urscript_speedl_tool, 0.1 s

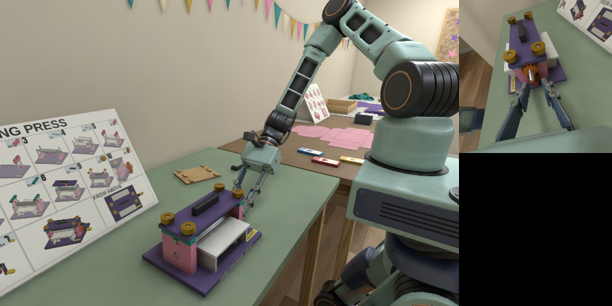R 31 354 610, -43 64 -64, -83 0 56, 32. Base. Camera 1203, 1 33 95, 100 -3 0

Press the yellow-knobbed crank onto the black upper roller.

speedl(in_tool([0.000, 0.000, 0.000, 0.00, 0.00, 0.00]), a=5)
rq_move(196)
set_base([0.000, 0.000, 0.00])
